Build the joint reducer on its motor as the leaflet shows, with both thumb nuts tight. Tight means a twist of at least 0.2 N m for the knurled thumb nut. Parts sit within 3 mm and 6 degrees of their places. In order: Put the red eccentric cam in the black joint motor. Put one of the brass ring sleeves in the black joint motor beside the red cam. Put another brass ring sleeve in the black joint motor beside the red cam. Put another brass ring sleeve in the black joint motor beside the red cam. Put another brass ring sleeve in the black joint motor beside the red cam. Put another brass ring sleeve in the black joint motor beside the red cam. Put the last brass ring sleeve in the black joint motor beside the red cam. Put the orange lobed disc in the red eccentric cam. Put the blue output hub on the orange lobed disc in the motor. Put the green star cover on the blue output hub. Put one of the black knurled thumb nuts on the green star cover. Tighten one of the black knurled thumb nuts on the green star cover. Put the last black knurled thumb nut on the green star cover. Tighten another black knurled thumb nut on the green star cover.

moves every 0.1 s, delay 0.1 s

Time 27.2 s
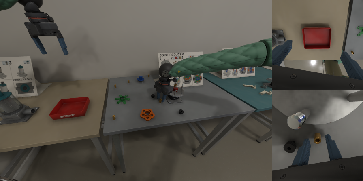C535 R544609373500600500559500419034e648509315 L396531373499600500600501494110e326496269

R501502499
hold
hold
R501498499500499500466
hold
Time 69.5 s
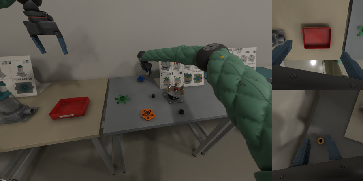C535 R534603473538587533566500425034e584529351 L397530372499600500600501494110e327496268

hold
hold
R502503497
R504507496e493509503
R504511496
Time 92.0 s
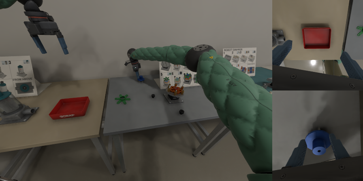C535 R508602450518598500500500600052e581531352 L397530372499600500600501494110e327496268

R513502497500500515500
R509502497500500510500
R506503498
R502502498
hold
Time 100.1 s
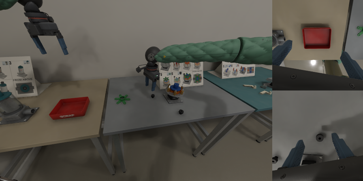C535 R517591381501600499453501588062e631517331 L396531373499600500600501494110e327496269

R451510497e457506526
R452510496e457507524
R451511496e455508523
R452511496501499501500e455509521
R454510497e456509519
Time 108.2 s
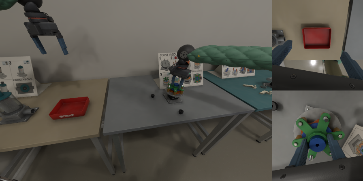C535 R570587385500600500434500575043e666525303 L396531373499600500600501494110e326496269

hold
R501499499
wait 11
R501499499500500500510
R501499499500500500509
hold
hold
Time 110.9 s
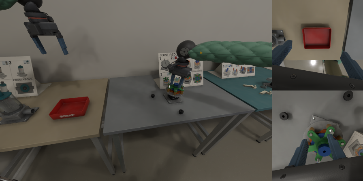C535 R565582372501600501434500575044e669522298 L396531373500600500600500494110e326496269

R512520452e519513477
R513523456e519515477
R511528462e516517481
R508529474e510515489
R505529485
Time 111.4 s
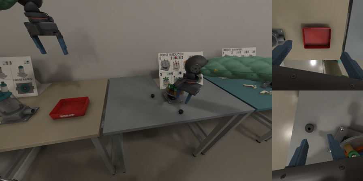C535 R570596350500600501434499575044e679529286 L396530373500600500600500494110e326496270

R502522492
R501513497
R501505498
hold
R501499499
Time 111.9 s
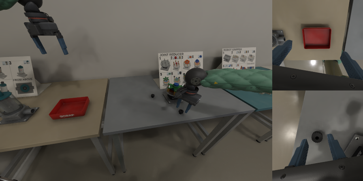C535 R571605347500600500434500575044e680533286 L396531373500600500600501494110e326496269

R501499499
hold
R501504499
R501509499
R501511499
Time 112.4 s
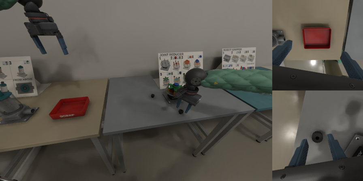C535 R571607348500600500434500575044e680534286 L396531373500600500600501494110e326496270

R501509499
R501505499
R501501499500500501500
hold
R500499499500500500460
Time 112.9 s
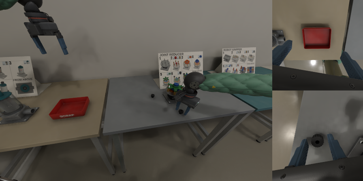C535 R571610347500600500434500575044e680536286 L396531373500600500600501494110e326496269

R500499499500500500460
R501499499500500500460
R501498499500500500460
hold
hold
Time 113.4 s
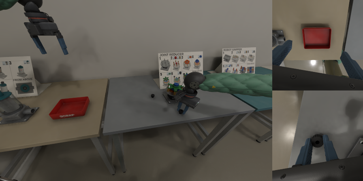C535 R571610348500600500434500575025e680536286 L396531373499600500600501494110e326496269

hold
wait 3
R501493499500498500500
R501484499500497500500e498492501
R500471500500494500500e498487500
R498461503500490500500e496484502
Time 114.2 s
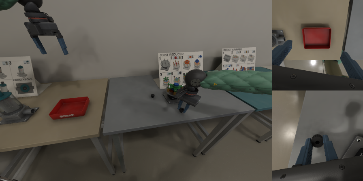C535 R571603348500600500430500571025e680533286 L396531373499600500600501494110e326497269

R495456513500487500500e491482509
R491457525500485500500e485483519
R487465536500485500500e479485528
R485475542500486500500e475489534
R484480544500487500500e473493536
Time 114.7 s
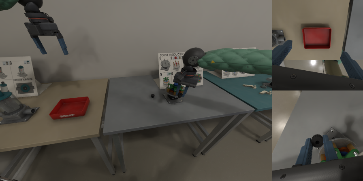C535 R565583364500600499413500550025e671523296 L396531373499600500600501494110e326496270

R485482541501488500500e474493532
R487485535501490500500
R490489528501492500500
R494497517501494500500
R497503508501495500500
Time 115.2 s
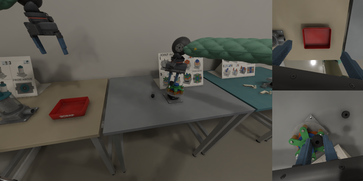C535 R558577381500600500406500533025e661521308 L396531373499600500600501494110e326496269

R500503502
hold
hold
hold
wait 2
R501501499
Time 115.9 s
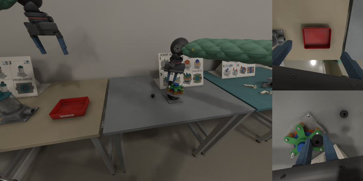C535 R558578382500600500405500531025e661522308 L396531373500600500600500494110e326496269

R501503499499500501500
R500503499
R500503499
R501504499
R501505498
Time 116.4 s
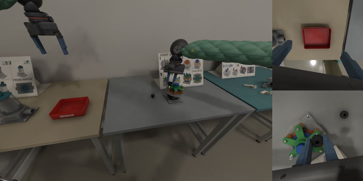C535 R558580382500600499405500531025e661523309 L396531373499600500600501494110e326496269

R501506498
R500503499
R500501499
R500499498
hold
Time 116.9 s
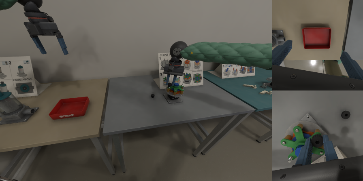C535 R558582382500600499405500531025e661524309 L396531373499600500600501494110e326496269

hold
R500499498500521500500e496496503
R500500498500542500500
R500500498500549500500e495492502
R500500498500550499500
R500500499500550499500e494491503
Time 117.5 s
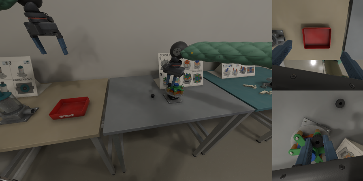C535 R558582382499600500439500579025e660520308 L396531373499600500600501494110e326496269

R499500499500550500500
R499500499500549500500e494491503
R499500499500551500500
R499500499500550500500e493491503
R499500500500549500500
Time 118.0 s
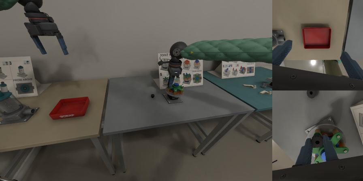C535 R558583382500600500529500596025e659514307 L396531373499600500600501494110e326497269

R499500500500551500500e493488502
R500500500500550500500
R500500500500550500500e493488501
R500500500500551500500
R500500500500550500500e492488501
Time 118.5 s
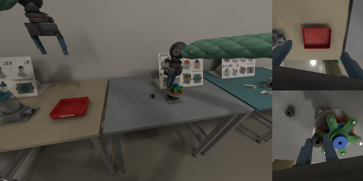C535 R558583382500600499595500531025e656506306 L396531373500600500600501494110e326496270

R500500500501549500500
R500500501501550500500
R500500501500550500500e490486502
R501500500500551500500
R501500500501549499500
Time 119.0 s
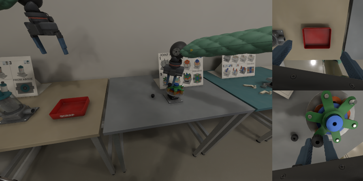C535 R558582382499600499581500442025e653498304 L396530373499600500600501494110e326496270

R501500500500551499500e488483501
R501500500500551499500
R501500500500549499500
R501500500500547499510e486484502
R502500499500530499500
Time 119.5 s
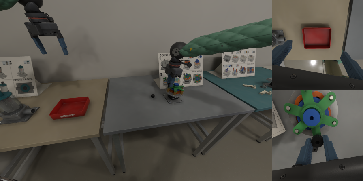C535 R558583382499600500500500400025e648488302 L396531373499600500600501494110e326496270

R502500499500510500500
R501498499500502500500
R501498499500497500500
R500498498500477500500
R500498498500457500500e507518508
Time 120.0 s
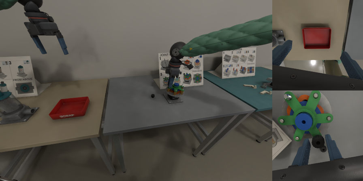C535 R558583382500600499490499401035e648489302 L396531373499600500600501494110e326496269

R501499499501449500500
R501499499501447500500e507520508
R501499499500447501500
R501499499500447500500
R501499498500446500500e504519509
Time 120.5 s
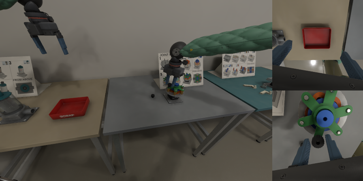C535 R558583382500600500578500437035e654500304 L396531373500600500600501494110e326496269

R500499498500448500500
R500499499500447501500e503518508
R501499499500447501500
R501498499500446500500e503517507
R501499498500448500500
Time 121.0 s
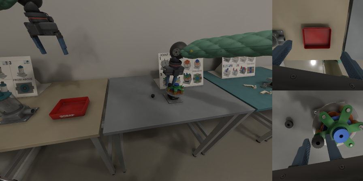C535 R558583382500600499594500534035e657508306 L396531373500600500600500494110e326496269

R501499499500447501500e502515506
R501499499500446501500
R500498499501446501500
R501499498501447500500e501514506
R501499498500448500500
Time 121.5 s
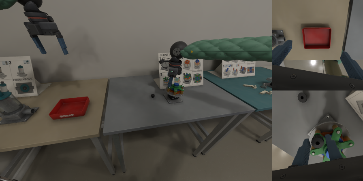C535 R558582382499600500521500598035e659516307 L396530373500600500600500494110e326496269

R500499498500446500500e499513507
R501499499500447500500
R501498499500447500500e500513506
R501499499500447501500
R501499499500447500500e499512506
